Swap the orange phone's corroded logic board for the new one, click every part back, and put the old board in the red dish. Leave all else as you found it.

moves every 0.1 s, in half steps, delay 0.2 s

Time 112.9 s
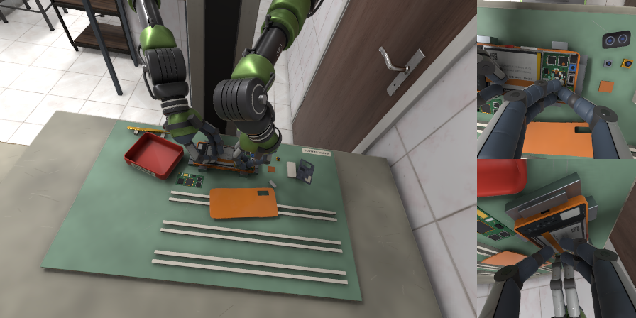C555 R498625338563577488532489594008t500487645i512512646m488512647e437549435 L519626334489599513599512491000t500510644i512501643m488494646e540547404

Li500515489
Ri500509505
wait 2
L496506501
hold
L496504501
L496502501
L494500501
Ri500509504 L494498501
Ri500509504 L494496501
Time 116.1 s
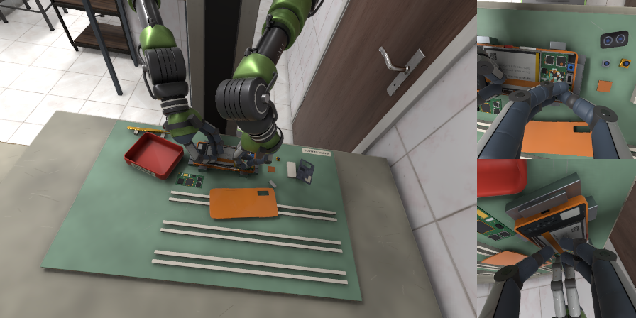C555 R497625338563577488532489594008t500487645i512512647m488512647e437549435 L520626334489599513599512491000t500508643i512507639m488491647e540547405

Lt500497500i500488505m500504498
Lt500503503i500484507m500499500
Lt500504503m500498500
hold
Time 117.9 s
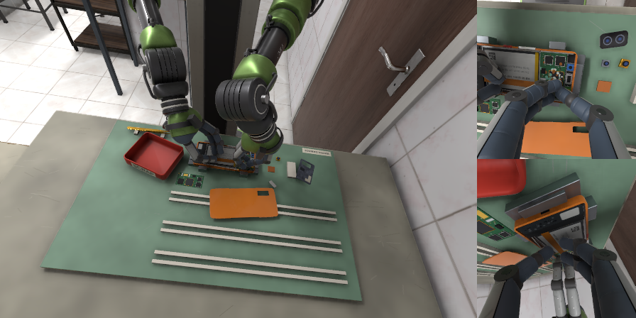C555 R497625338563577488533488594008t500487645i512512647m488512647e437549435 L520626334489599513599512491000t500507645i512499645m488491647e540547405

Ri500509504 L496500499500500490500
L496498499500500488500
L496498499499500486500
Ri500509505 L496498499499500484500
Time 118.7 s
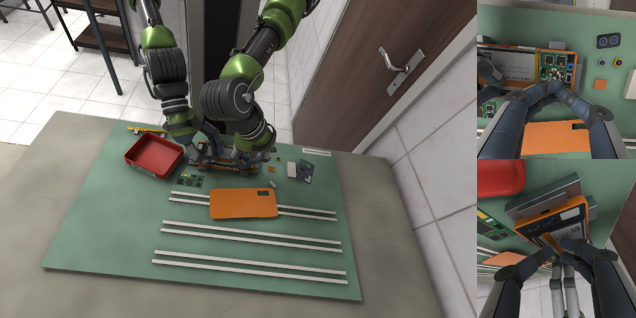C555 R498625338563577488533488594008t500487645i512513646m488512647e437549435 L519626334501599512600500491000t500507645i512499644m488491647e538546403

L508500499500500490500
L512500498
L512502498499500494500
L514502497499500494500
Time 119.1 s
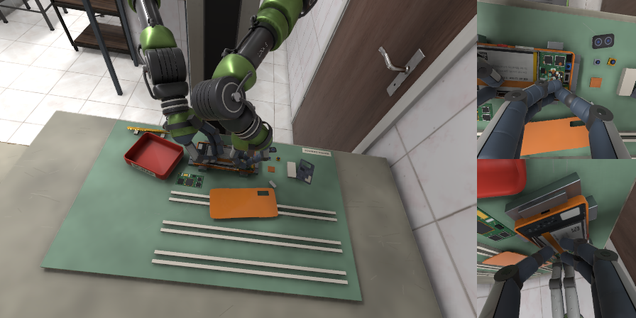C555 R498625338563577488533488594008t500487645i512513646m488512647e437549435 L520625334508599512599493491000t500506645i512499644m488490647e536545402

hold
hold
Ri500508506 L504502499
hold
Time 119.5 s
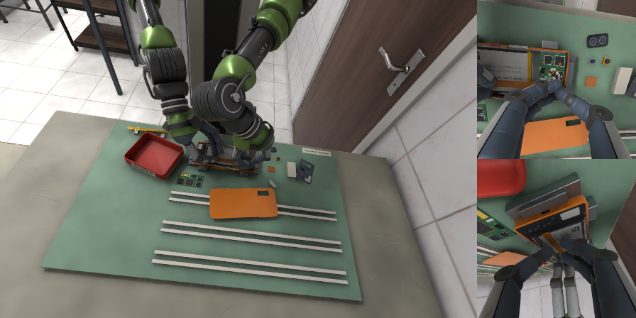C555 R498625338563577488533488594008t500487645i512513646m488512647e437549435 L521625334511599511599490491000t500506645i512499644m488490647e536545401

hold
hold
R501518506 L504496499
R501504506 L504488499
R501484504i500509504 L504478499
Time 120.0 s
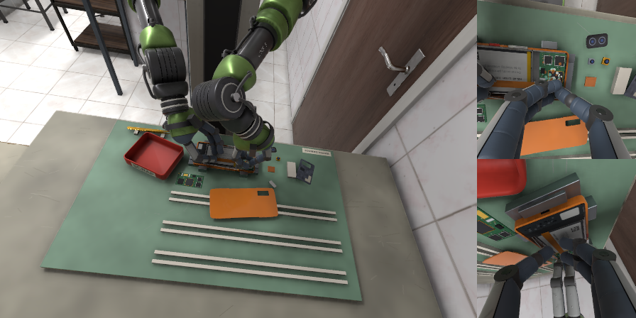C555 R497625338563577488533488594008t500487645i512512647m488512647e437549435 L521625334511599511599490491000t500506645i512499644m488490647e536545402

R500464502 L502468500
R489450504498504502500i500509503 L500460500
R469448510501510504500i500497498 L496456503
R433458521504522509500i500494496 L488464500498506500500
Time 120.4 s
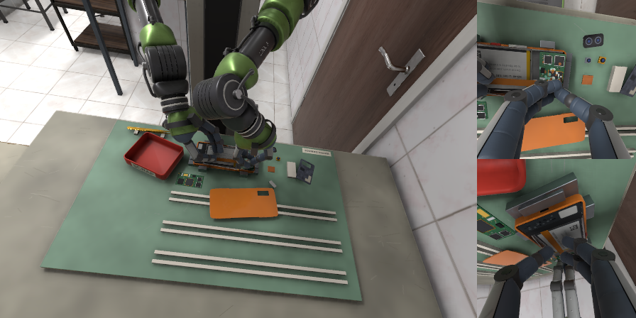C555 R497623338562578488533488594011t500487645i512518651m488512647e437550437 L522622333511599511599490491000t500505644i512499644m488490648e537546403

R401468527509532513500i500493496 L477474498498512502500
R376474532509540517500i500495497 L460488493497524505500
R366476534511544516500 L445496488495534507500
R362476536512546518500 L432502486493540507500
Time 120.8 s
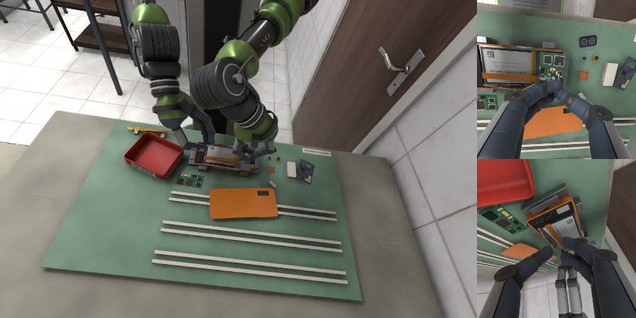C555 R489615340557580484542488590009t500487645i512514648m488512647e434549444 L521616333511599510599490489000t500505644i512499644m488490648e537546404

R360476537512546518500 L424504486491544508500
R361476539512546520500 L419504489492546510500
R360474537512546520500 L415504490492546512500
R362474536512546520500 L411502494494546511500
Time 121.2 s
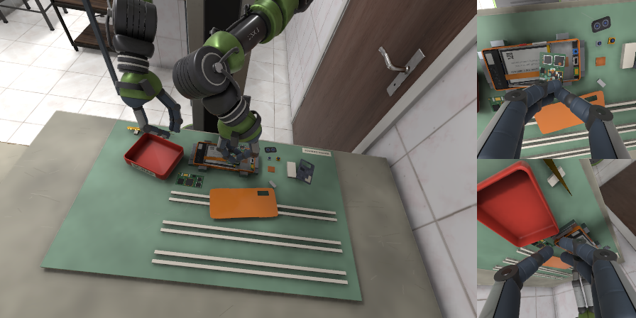C555 R466611345544586476564488576008t500487645i512512647m488512647e433547455 L510616331509599505595493469000t500505644i512499644m488490648e535546404

R362474536512546520500 L408502497494546511500
R362476536512546520500 L405502502496546511500
R364476536512546520500 L403504504496546513500
R376478532510542519500 L400502509496546513500
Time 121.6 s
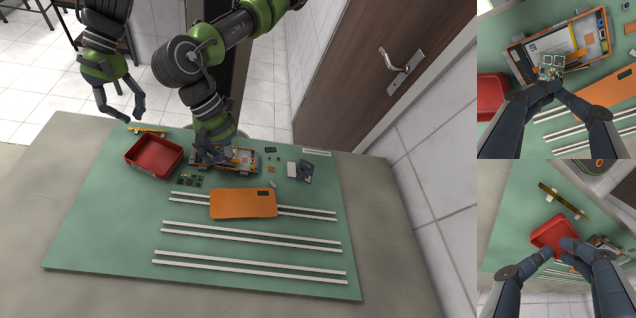C555 R443607351529592473582491556008t500487645i512512647m488512647e437545462 L496616329504600500584497445000t500505644i512499644m488490648e532546405

R391480529509536517500 L398502511496546513500
R417486522507528513500 L395500518498546513500
R442490515506520509500 L396500520500546512500
R469494508 L399500523500546512500
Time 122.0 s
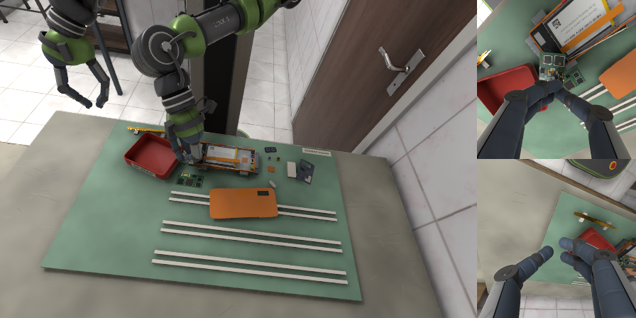C555 R422604356513596473594497534008t500487645i512512647m488512647e443545463 L479617330497600498567500425000t500505644i512499644m488490648e528545405

L407500524500542512500
L434500519500530510500
L465498511
hold
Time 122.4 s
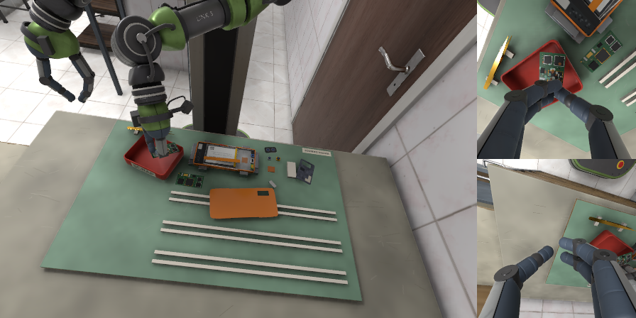C555 R414603358507597475597500526008t500487645i512512647m488512647e444545461 L462617333491600500545504411000t500505644i512499644m488490648e523543404

L498498502
hold
hold
hold
